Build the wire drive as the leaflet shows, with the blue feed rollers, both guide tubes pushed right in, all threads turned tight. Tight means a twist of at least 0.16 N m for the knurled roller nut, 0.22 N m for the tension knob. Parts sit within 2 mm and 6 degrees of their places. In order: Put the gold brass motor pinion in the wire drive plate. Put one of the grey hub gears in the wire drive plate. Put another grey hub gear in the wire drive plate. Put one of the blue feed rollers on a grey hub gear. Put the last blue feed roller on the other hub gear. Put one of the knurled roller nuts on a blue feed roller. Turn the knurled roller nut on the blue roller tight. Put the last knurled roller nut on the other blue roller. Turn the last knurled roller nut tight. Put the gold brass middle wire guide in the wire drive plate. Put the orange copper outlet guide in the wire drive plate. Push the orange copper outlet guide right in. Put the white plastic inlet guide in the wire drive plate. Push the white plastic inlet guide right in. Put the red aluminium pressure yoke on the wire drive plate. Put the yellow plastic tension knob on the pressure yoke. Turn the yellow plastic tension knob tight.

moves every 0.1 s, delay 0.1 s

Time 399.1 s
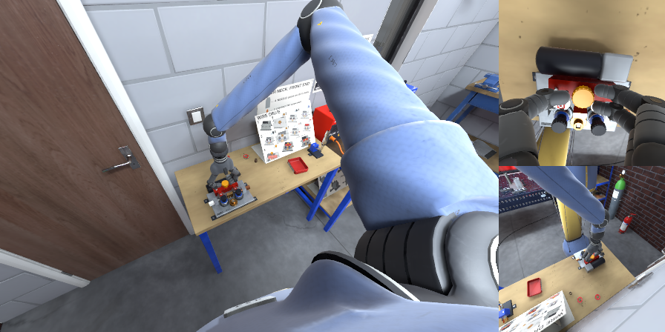C546 R467683395500600501575500566037t500469659i515529660m485528660e543518394

R500498498499453500500t500505500i500496501m500495501e493494498
R500498499499459500500e509509503
R500499499500470500500t500505500i500495500m500495500e517519506
R501499499500485500500t500503500i500495500m500500499
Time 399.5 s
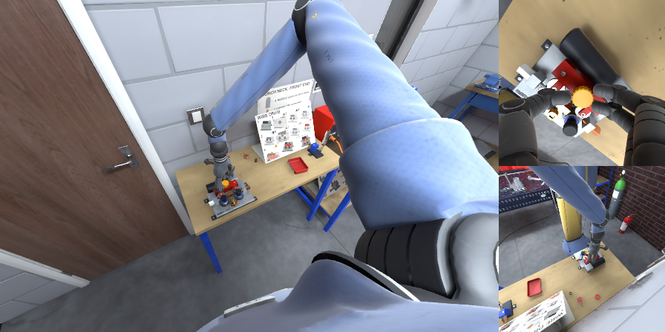C546 R467683395500600500519500598030t500473659i515526660m485525661e545519395

Rt500498500i500495500
R499499499i500495500m500501500
Rt500502498i500498499m500498499
Rt500510496i500495497m500493498
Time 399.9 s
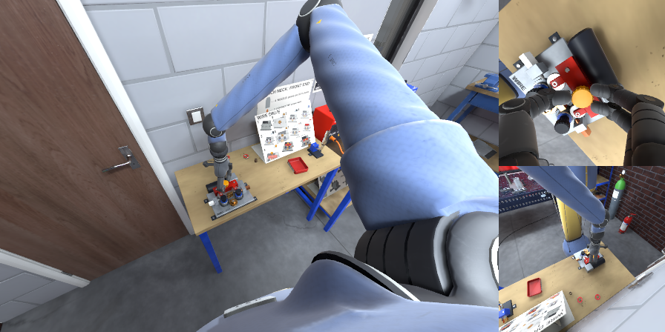C546 R467683395500600500511500599030t500472659i515522661m485526660e545520395

Rt500512495i500494496m500491497
R500500498i500493496m500491497
Rt500511495i500491496
Rt500512495m500490496
Rt500513494i500489495m500488495
Rt500515493i500488494m500487495
R500499499500502500500m500487494
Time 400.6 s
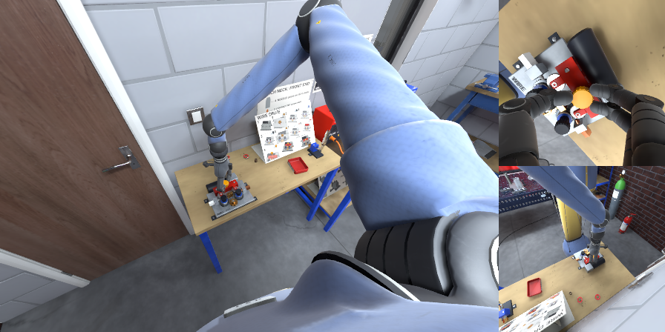C546 R467683395500600500512500599026t500474658i515521660m485524660e545520395

R500500499500513500500t500516492i500486493m500485494e519525506
R500500498500527500500e534543509
R501499499500539501500
R501500498500547500500
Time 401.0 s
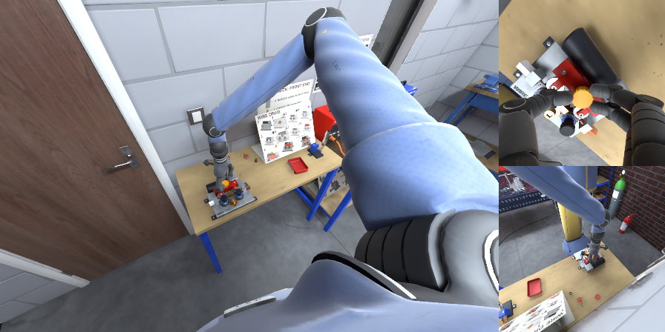C546 R467683395500600501531499595026t500475658i515521660m485524660e552528397

R500500498500550500500
R500500497500551500500
R500500497500551501500
R500500497500551501500
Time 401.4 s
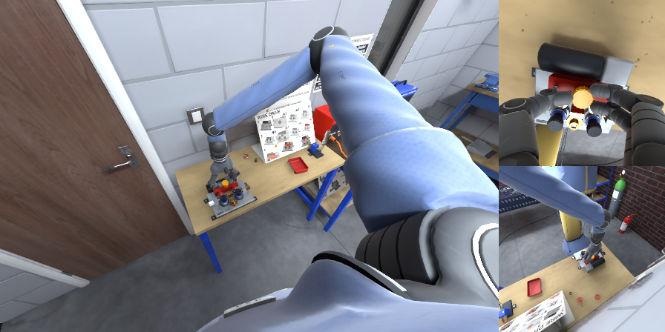C546 R467683395501600501585499552026t500475658i515521660m485524660e557537397

R500500497500551501500e510517501
R499500496500551500500
R499500496500551500500
R498499496501551501500
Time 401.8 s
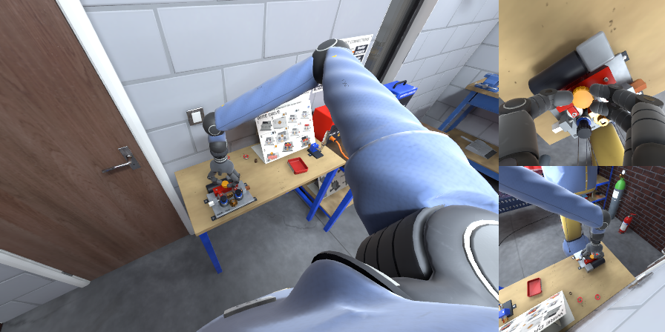C546 R467684395501600500598499480026t500475658i515521660m485524660e560544398

R498499496501551501500e509514500
R498499496501551501500
R497500496501551500500
R497499497501550500500e503510500
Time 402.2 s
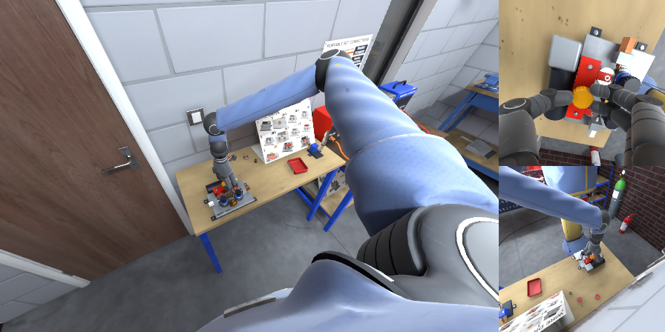C546 R467684395500600500558500419026t500475658i515521660m485524660e564550398

R496499497501548500500e500504500
R496499497501546500500e501507500
R496499498501546500500
R496499498501548500500
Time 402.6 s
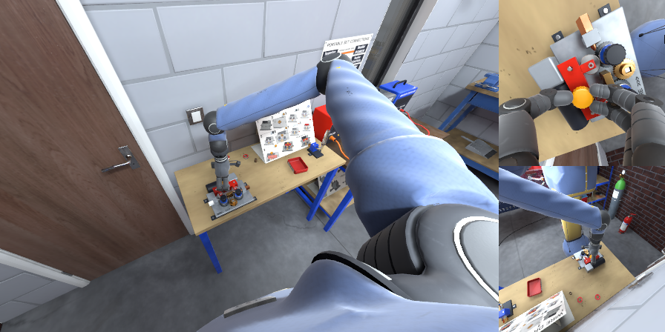C546 R468683395500600500483500401026t500475658i515521660m485524660e566553398

R496499498501549500500e503511499
R496499499501549500500e502510500
R496499499502549500500e500510500
R496499500501549500500e502513499
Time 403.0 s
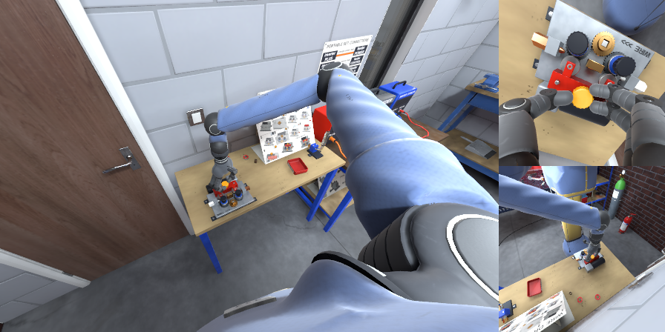C546 R468683394500600500423500437026t500474658i515521660m485524659e568558398

R496499500501548500500e502513499
R497499500501549499500e501512499
R497499501501549499500
R498499501500549499500e499507500
